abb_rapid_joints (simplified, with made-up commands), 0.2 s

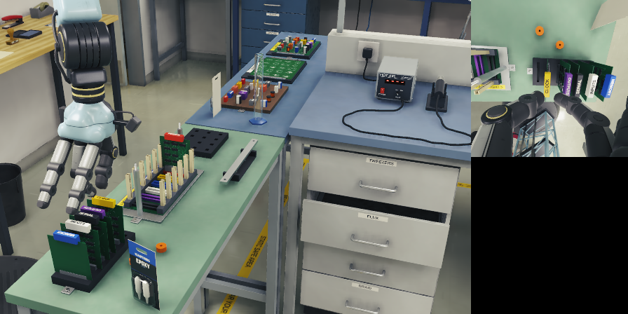R joints 20 33 -42 124 33 34 46, 351 -446 899, -5 -5 -100, -64 -76 7, 15, tips 0 -20 176, 30 124 157, 0 18 178, -30 125 157. Torso joints 485. Camera 258 -1472 1470, 32 83 -46, 93 -36 0
MoveAbsJ [19.9,33.2,-42.0,123.7,32.6,33.6,45.7], v10, fine, tool0;
g_MoveTo 14.8;
Set_thumb [0.0,-20.5,176.0];
Set_index [30.3,124.3,157.3];
Set_middle [0.0,17.7,178.0];
Set_ring [-30.3,124.8,156.9];
Set_torso [485.2];

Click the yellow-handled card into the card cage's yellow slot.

MoveAbsJ [19.9,34.1,-41.5,123.6,33.5,32.7,46.0], v40, fine, tool0;
g_MoveTo 15.1;
Set_thumb [0.0,-20.7,176.1];
Set_index [30.3,124.2,157.4];
Set_middle [0.0,17.4,177.9];
Set_ring [-30.3,124.9,157.2];
